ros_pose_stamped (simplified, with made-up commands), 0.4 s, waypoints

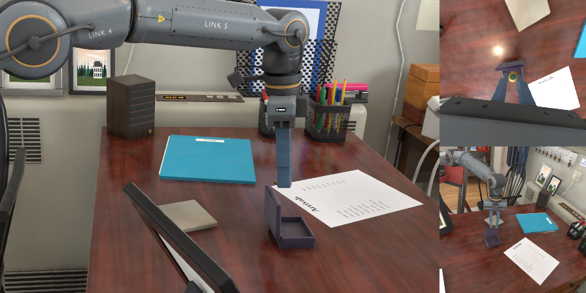R 458 750 896, 11 6 -99, -44 90 0, 25. Camera 874 -99 1300, -52 78 -35, 82 57 7
pose: {position: {x: 0.4585, y: 0.7505, z: 0.8955}, orientation: {x: -0.226, y: 0.972, z: 0.014, w: 0.062}}
gripper: {position: 0.0251}

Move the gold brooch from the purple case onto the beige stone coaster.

pose: {position: {x: 0.3246, y: 0.6994, z: 0.8807}, orientation: {x: -0.226, y: 0.972, z: 0.013, w: 0.061}}
gripper: {position: 0.0229}
